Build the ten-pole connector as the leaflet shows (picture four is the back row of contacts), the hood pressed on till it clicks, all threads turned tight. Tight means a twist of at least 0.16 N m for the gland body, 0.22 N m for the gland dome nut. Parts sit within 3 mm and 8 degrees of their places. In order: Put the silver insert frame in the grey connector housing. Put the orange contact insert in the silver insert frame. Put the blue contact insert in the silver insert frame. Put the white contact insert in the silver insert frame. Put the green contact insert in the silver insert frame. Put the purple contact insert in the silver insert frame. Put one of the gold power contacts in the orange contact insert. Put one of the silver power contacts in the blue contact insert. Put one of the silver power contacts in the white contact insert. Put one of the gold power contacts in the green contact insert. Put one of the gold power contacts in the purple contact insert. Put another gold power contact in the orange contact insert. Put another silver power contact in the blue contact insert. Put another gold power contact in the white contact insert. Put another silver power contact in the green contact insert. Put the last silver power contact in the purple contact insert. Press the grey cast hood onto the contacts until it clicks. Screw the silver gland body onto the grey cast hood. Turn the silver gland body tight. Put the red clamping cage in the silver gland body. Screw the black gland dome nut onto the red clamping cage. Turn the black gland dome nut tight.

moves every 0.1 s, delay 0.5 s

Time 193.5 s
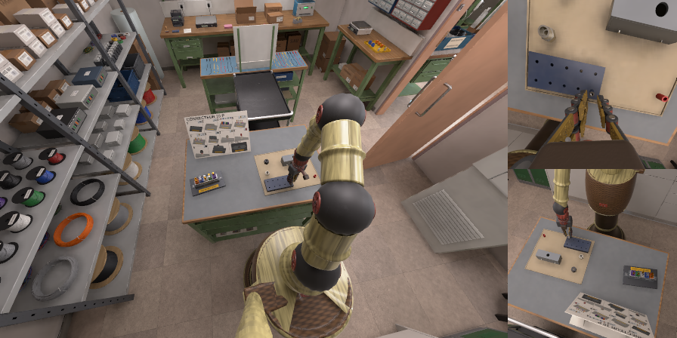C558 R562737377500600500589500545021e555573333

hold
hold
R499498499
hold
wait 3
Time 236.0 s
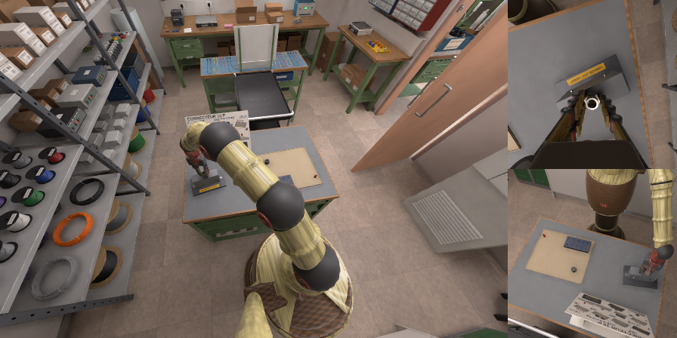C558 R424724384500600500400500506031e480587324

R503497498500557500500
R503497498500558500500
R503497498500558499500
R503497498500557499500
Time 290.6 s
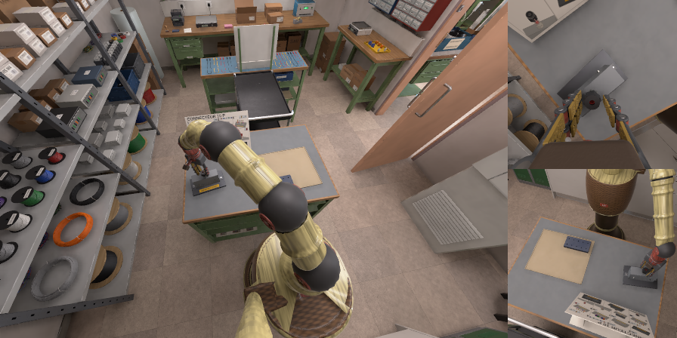C558 R424720383500600500597500474046e481585323

R501498500499446500500
R501499499500446500500
R501498499500446501500
R501497499500446501500
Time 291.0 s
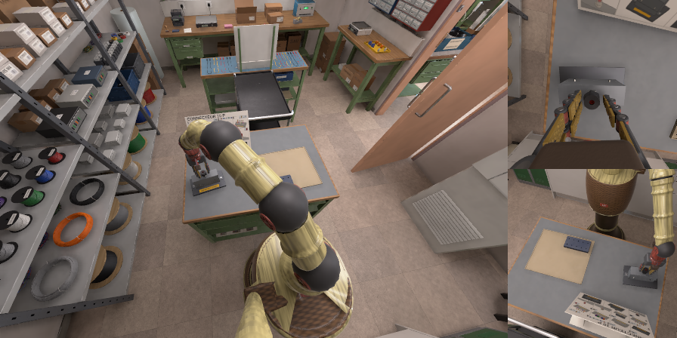C558 R424720383500600500583500556046e481585323

R501497500500447501500
R501498499500450500500
R501499499500467500500
hold
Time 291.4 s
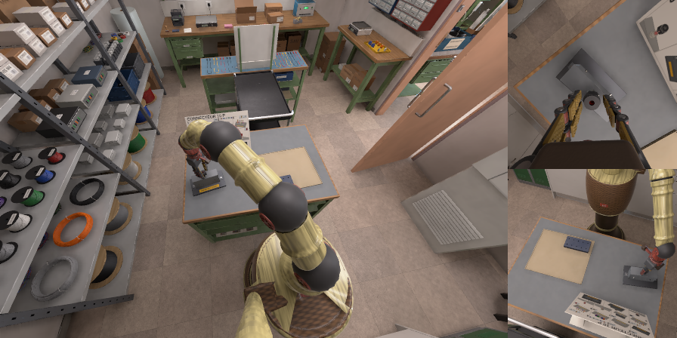C558 R424720383500600500521500598046e481585323

hold
R502497499500500500475
hold
hold
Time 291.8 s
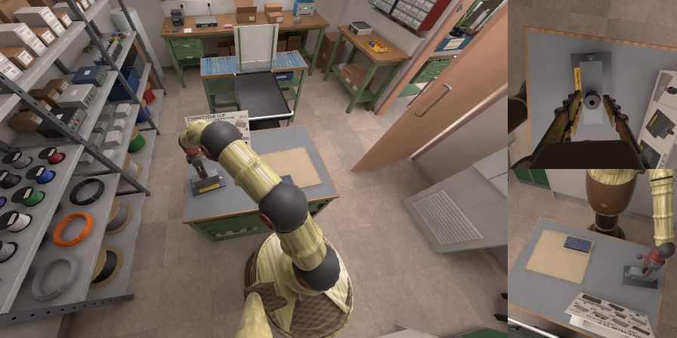C558 R424720384500600500457500590046e481585323

hold
hold
hold
hold
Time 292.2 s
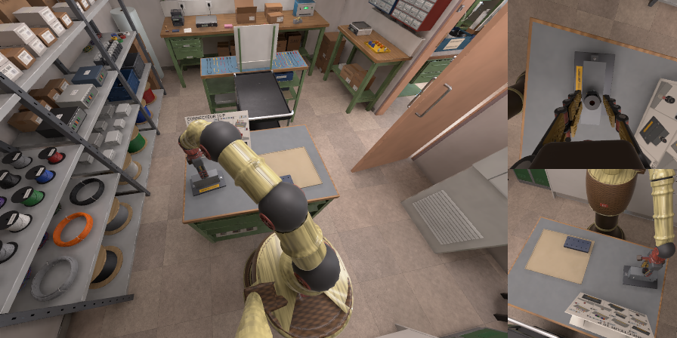C558 R424720384501600500455500590046e481585323

hold
hold
hold
R501498499500504500500
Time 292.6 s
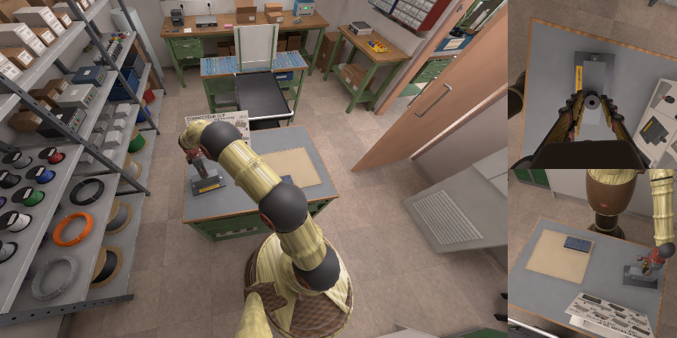C558 R424720384501600500456500590036e481585323

R501499499500522500500
R501499499501541500500
R502499498501551500500
R502499498501553500500
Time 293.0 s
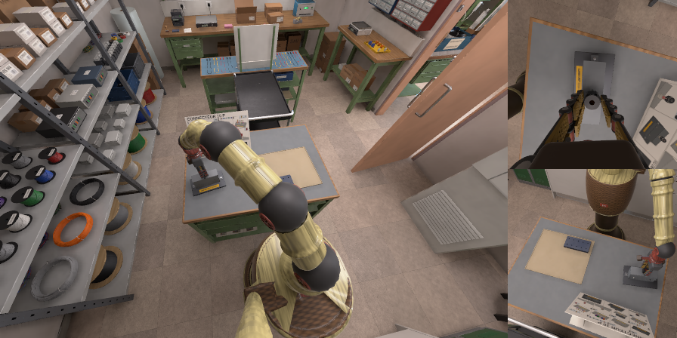C558 R424720384501600500456500590035e481585323

R501499498501554500500
R501499498501554500500
R501499498501554499500
R501499498501554499500
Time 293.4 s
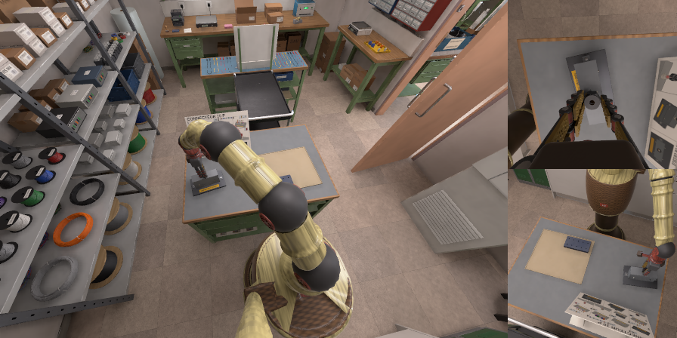C558 R424720384500600500492500600035e481585323

R501499498501554499500
R501499498501553499500
R501499498501553499500
R501499498500554499500
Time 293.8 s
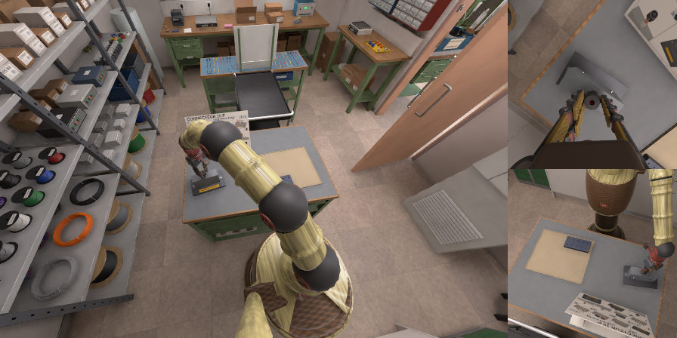C558 R424720383500600500563500578035e481585323

R501499498500554499500
R501499498500554498500
R501499498500553498500
R501499499500554499500
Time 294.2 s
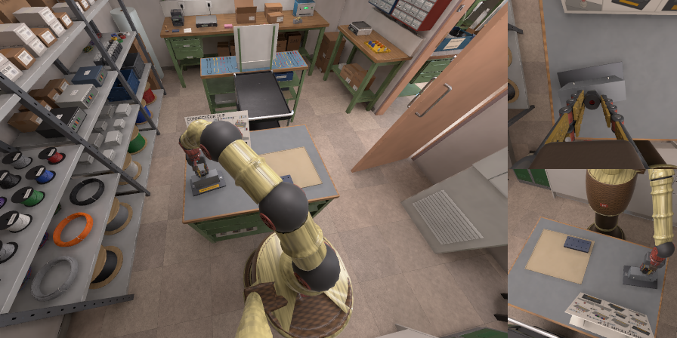C558 R424720383499600500599501513035e481585322

R501499499499554499500
R501499499499554499500
R501499499499553499500
R501499499499554500500
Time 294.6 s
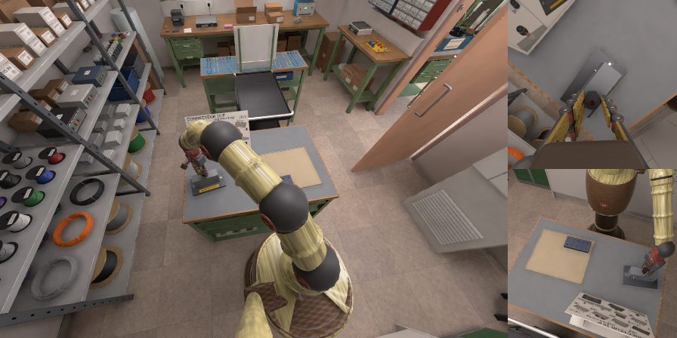C558 R424720383499600501580501441035e481585322

R501499499500554500500
R501499499500550500511
R501499499500532500500
R501499499499513500500
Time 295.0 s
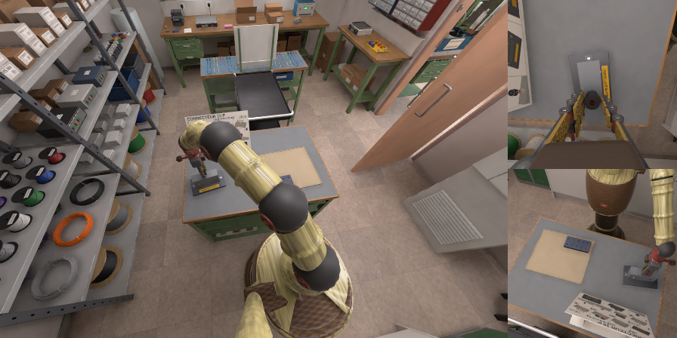C558 R424720383500600501517501402035e481585322

Re494502506
hold
R502497499
R502497498500497500500
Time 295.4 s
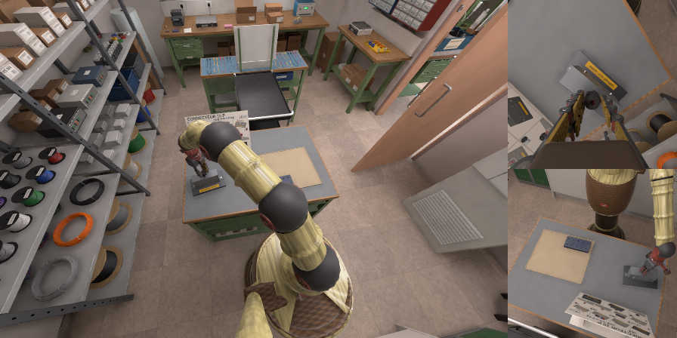C558 R424720383500600501449501414035e481585322

R502497499500479500500
R501498499500459501500
R501499499500449501500
R502498499500447501500
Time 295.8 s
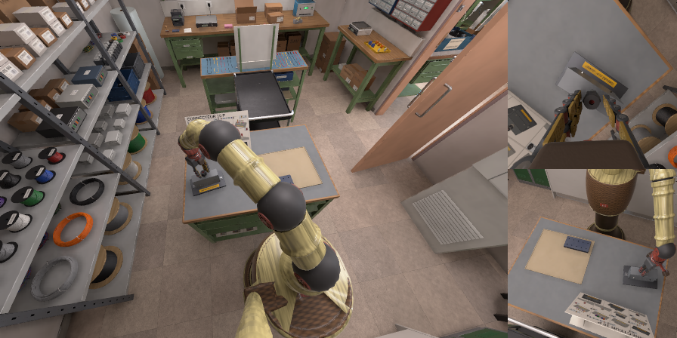C558 R424720383500600500444500417046e480585323

R502498498500446500500
R502498499500446500500
R502498499500446500500
R502498499499446500500
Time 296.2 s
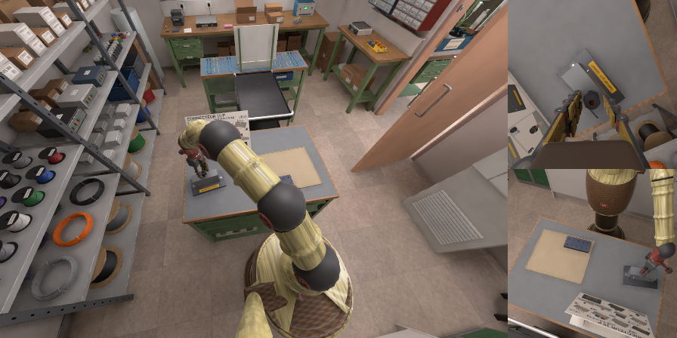C558 R424720383500600500479500402046e480585323

R502498499499446500500
R502498499500447501500
R502498499500447501500
R502498499500446500500
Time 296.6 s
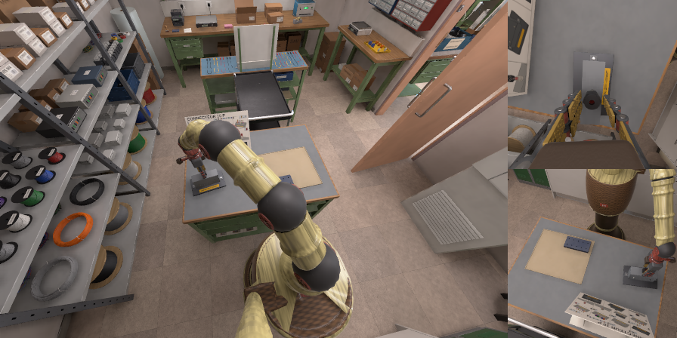C558 R424720383500600500560500420046e480584323

R501497500500446500500
R501498500499446500500
R502498500499447500500
R502498499500447501500
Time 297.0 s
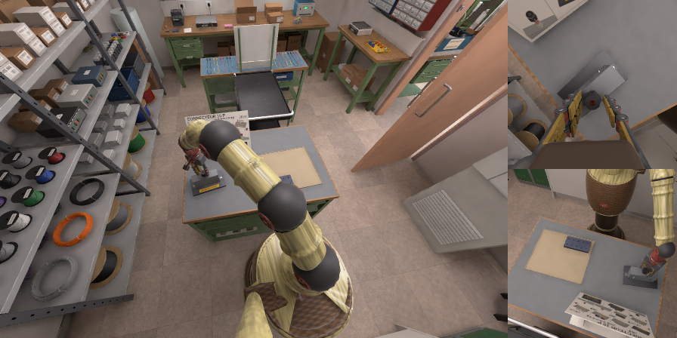C558 R424720383500600500599500483046e481584323

R501498499500446501500
R501498499500446500500
R501498500500446500500
R501498500500447500500
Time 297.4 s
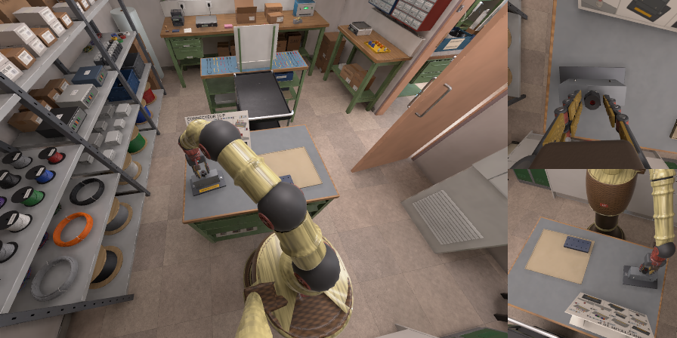C558 R424720383501600500588500548046e481585323

R501498499500447501500
R501498499500450501500
R502498499500467500500
hold
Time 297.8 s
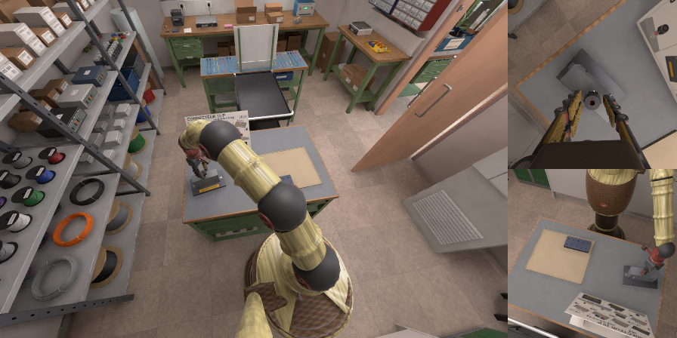C558 R424720383500600500530500595046e480585323

R501498499500498500500
R501498499500500500475
hold
hold
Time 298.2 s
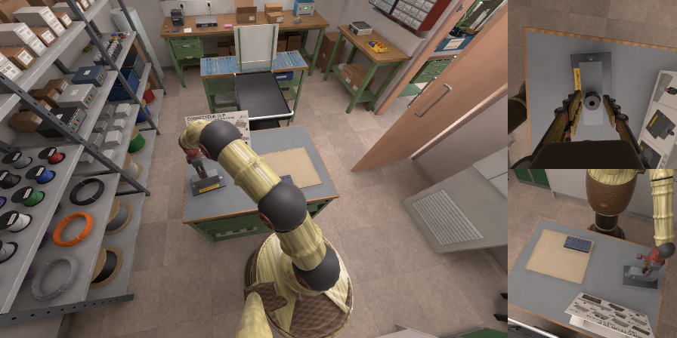C558 R424720384500600500460500592046e481585323

hold
hold
hold
hold
hold
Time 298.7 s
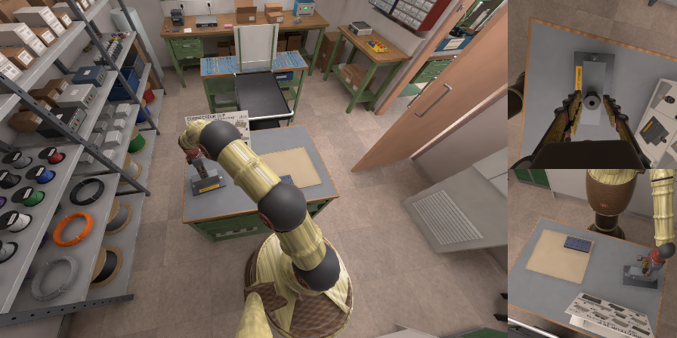C558 R424720384501600500456500590046e480585323

hold
hold
hold
hold
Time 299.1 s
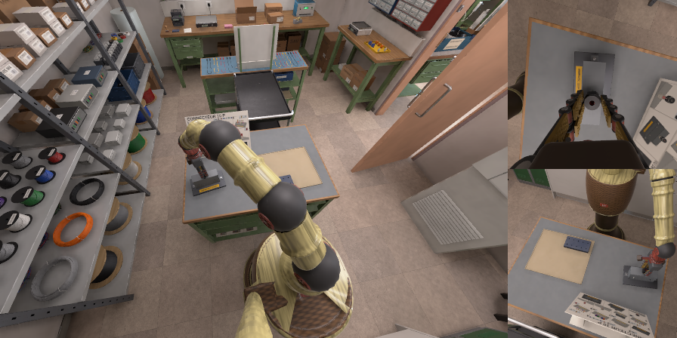C558 R424720384501600500456500590036e480585323

R502498499500523500500
R502498499500545500500
R502498499500556500500
R502498498501557500500
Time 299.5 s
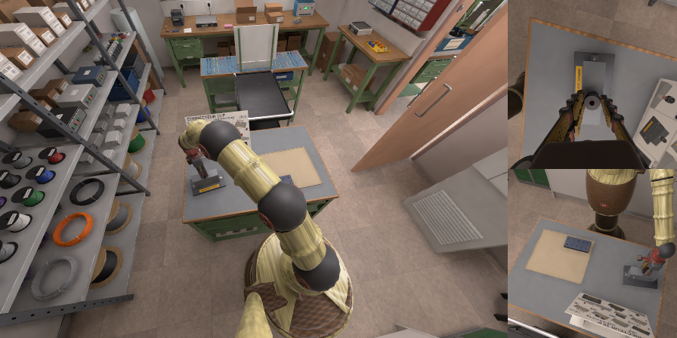C558 R424720384501600500456500590035e480585323

R502498498501557500500
R502498498500557500500
R501498498501557499500
R501498498501558499500
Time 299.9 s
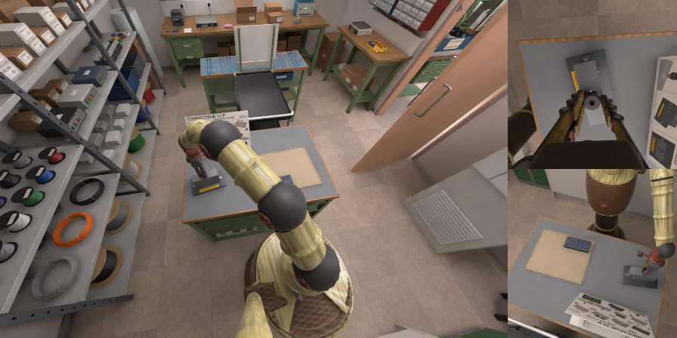C558 R424720384500600500494500600035e481585323

R501498498501558499500
R501498498501557499500
R501498498500557499500
R501498498500557499500
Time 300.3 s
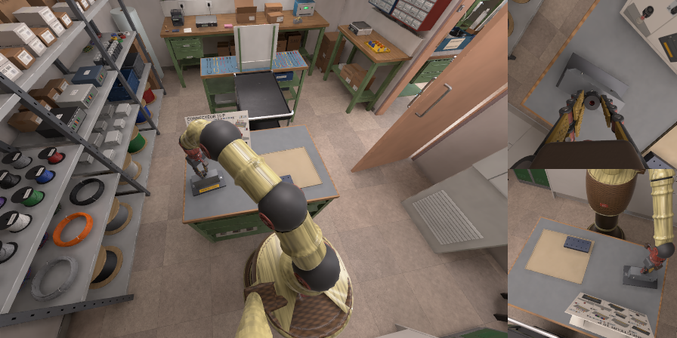C558 R424720383500600500568500573035e481584323

R500498498500557499500
R500498498500557499500
R500498498500557499500
R500498498500557499500
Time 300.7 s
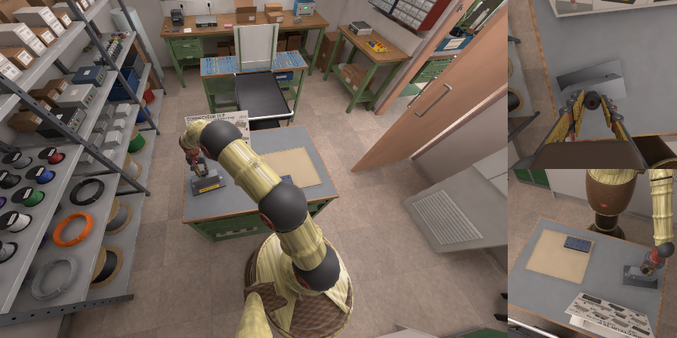C558 R424720383499600500600501491035e481584323

R500498498499557499500
R500498499499556499500
R500498499499547499500
R500498499499537500500
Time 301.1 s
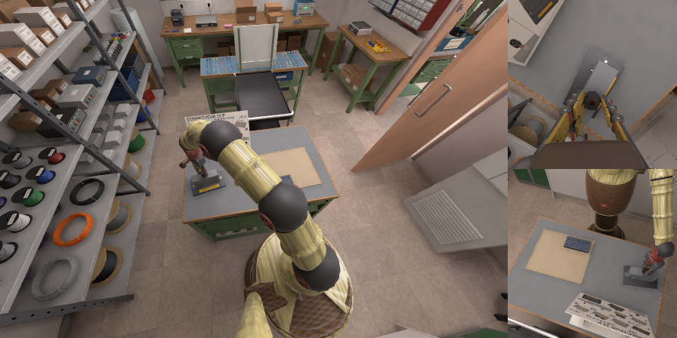C558 R424720383499600501570501428035e481584322

R500498499500531500500
R500498499500528500500
R500498499499519500500
hold
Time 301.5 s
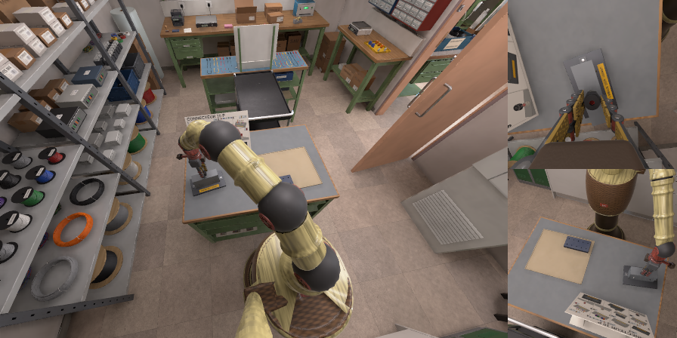C558 R424720383500600501498501400035e480585322

hold
R500498499500501501500
hold
hold
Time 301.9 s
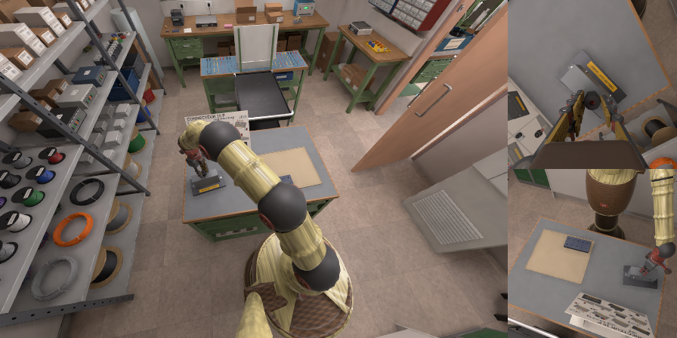C558 R424720383501600500459501409035e480585323

R500498499500501501511
hold
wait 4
R502498499500497500500
R502498499500481500500
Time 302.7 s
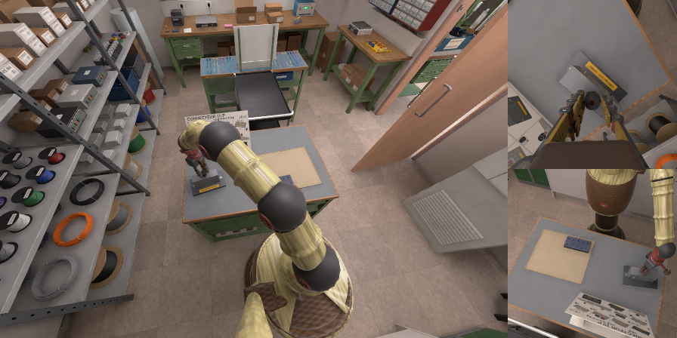C558 R424720383501600500456501410035e480585323

R502498499500463501500
R501498499500453501500
R502498499500451500500
R502498499500451500500
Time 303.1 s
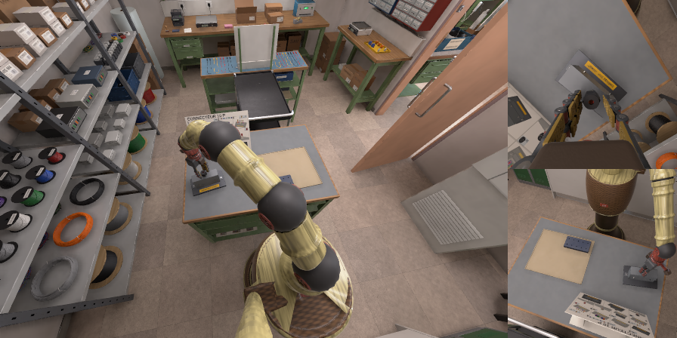C558 R424720383500600500455500411046e480585323

R502498499499450500500
R502498499499450500500
R502498499500451500500
R502497499500451501500
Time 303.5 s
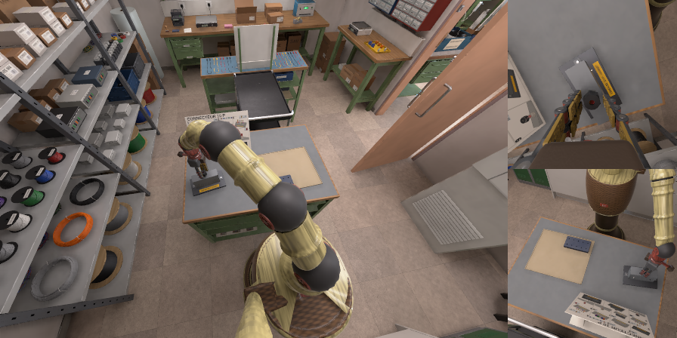C558 R424721383500600500496500400046e481585323

R502497499500451501500
R502498499499451500500
R502499499499454500500
R501498499500470500500
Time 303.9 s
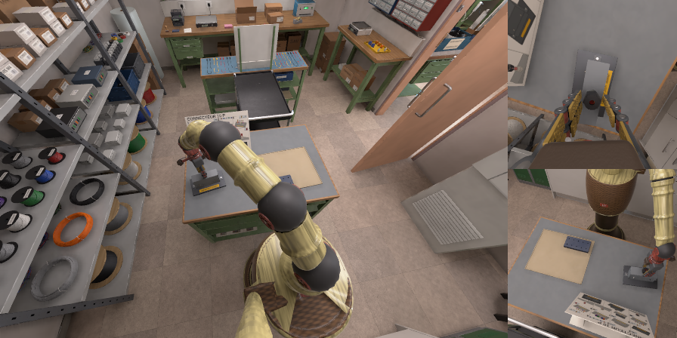C558 R424721383501600500562500422046e480585323

hold
hold
R502498499500500500475
hold
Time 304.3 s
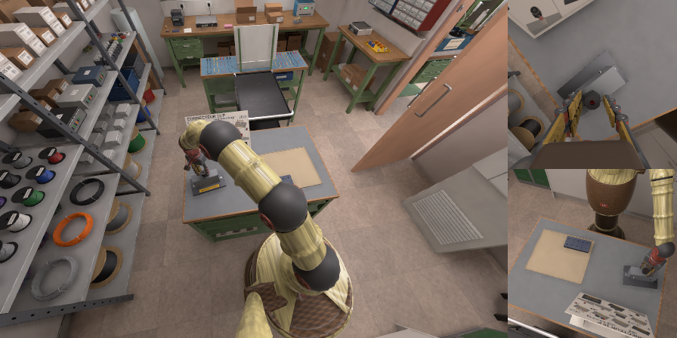C558 R424720383500600500598500479046e481585323

hold
hold
R501498499
hold
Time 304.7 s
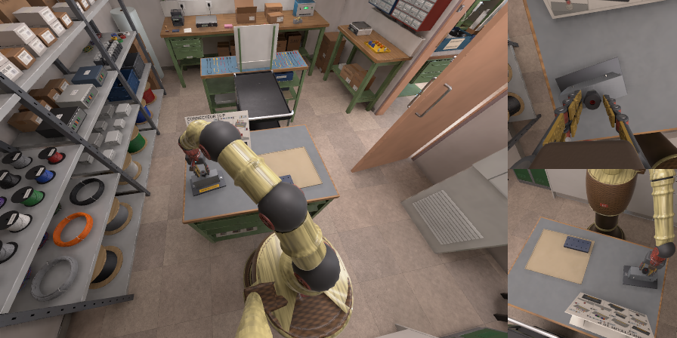C558 R424720383501600500600499506046e481585323

hold
hold
hold
hold
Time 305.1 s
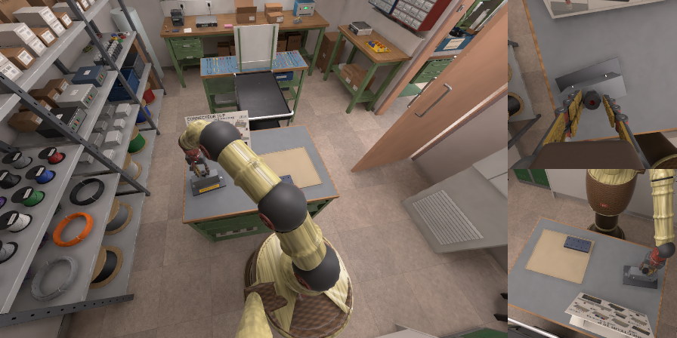C558 R424720383501600500600499506039e481585323

R501498499500502501500
R501498499500512500500
R501498499500522500500
R501498499500519500500
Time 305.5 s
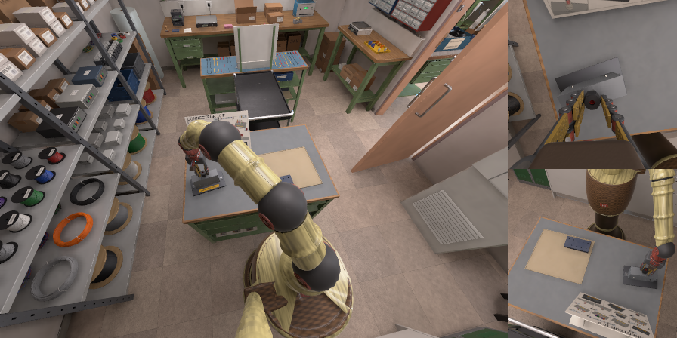C558 R424720383501600500600499506035e480585323

hold
hold
hold
R501498500500502500512
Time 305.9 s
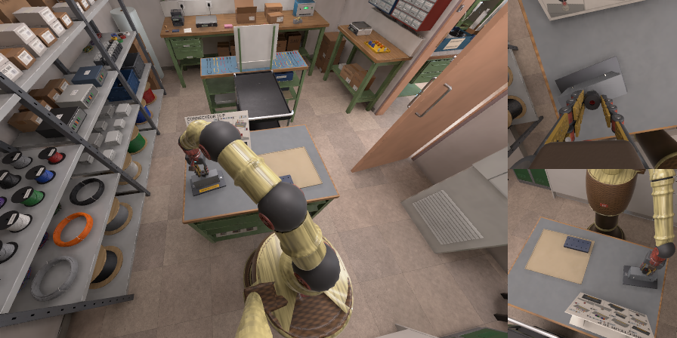C558 R424720383501600500600499498035e480585323

Re496503504
hold
hold
hold
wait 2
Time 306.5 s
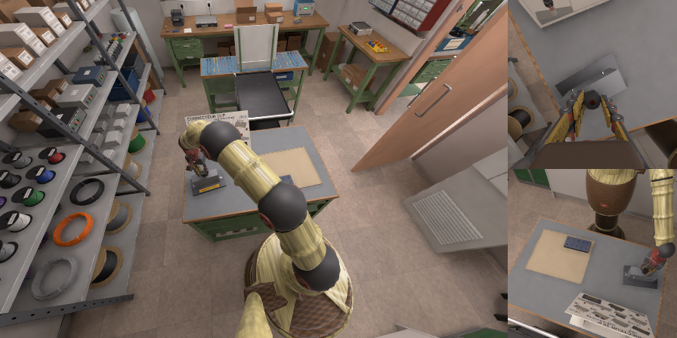C558 R424721383500600500599500487035e480585323

R502498498
R502493498
R502484499
R502472498
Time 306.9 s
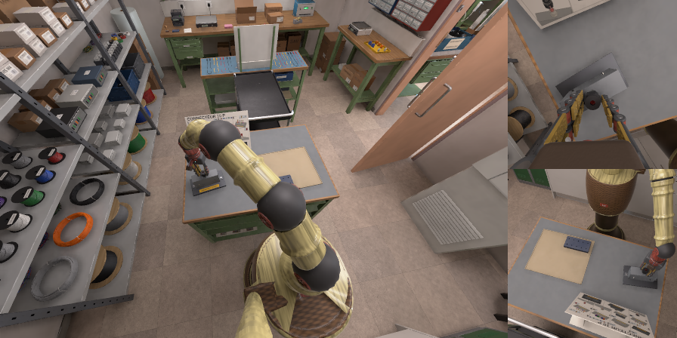C558 R424720383500600500599500485046e480585323

R504462496
R509457490500500500534
R517458482
R522463477500500500500
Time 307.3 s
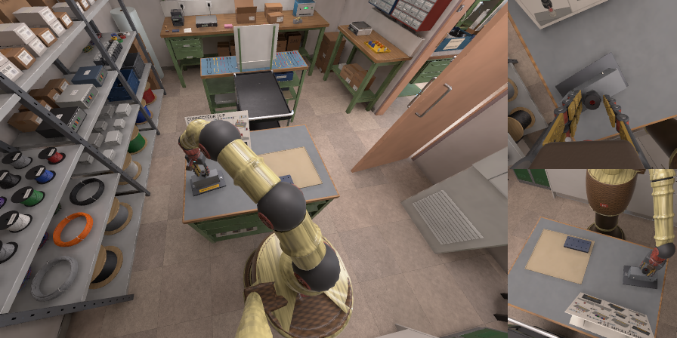C558 R424720383501600500599499485047e481584323

R523469475
R520477479
R515484484
R509490491
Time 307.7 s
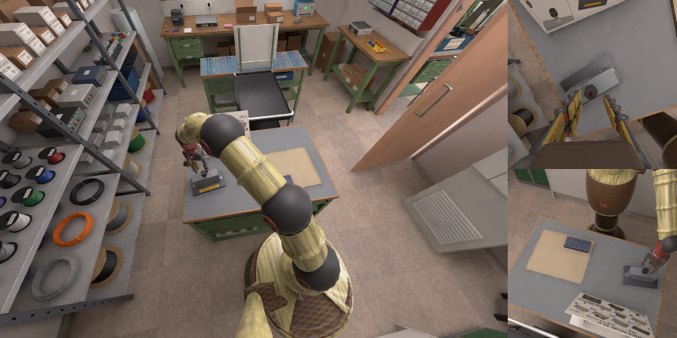C558 R426707381500600500599500485047e484575319

R505495496
hold
hold
hold
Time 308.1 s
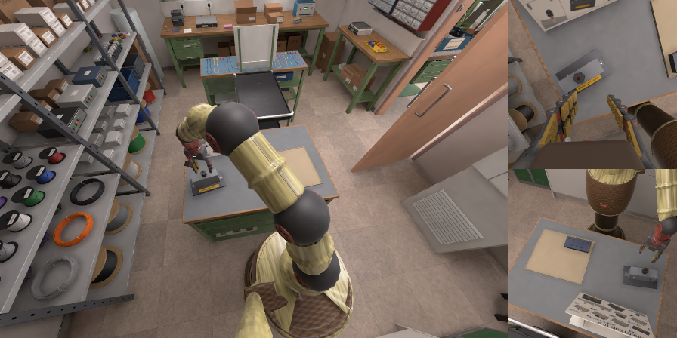C558 R433694373499600501599501485069e491562311

hold
hold
hold
hold
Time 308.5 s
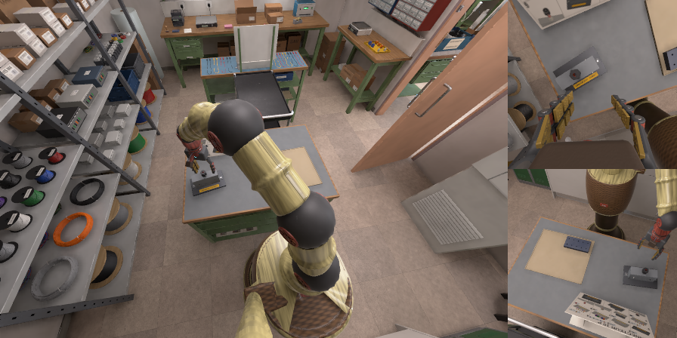C558 R436692371500600500599500485081e493560309

hold
R501498499
hold
hold
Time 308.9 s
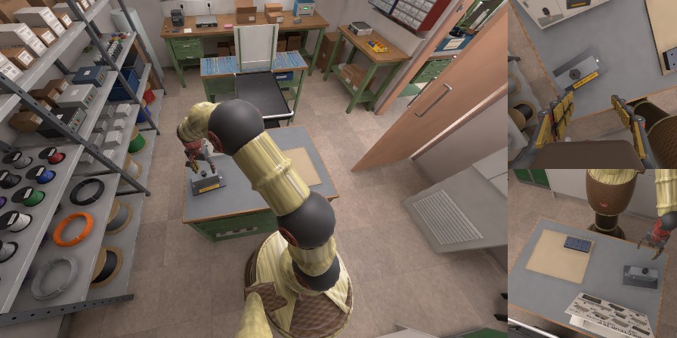C558 R436692371500600500599500485081e493560309

hold
hold
hold
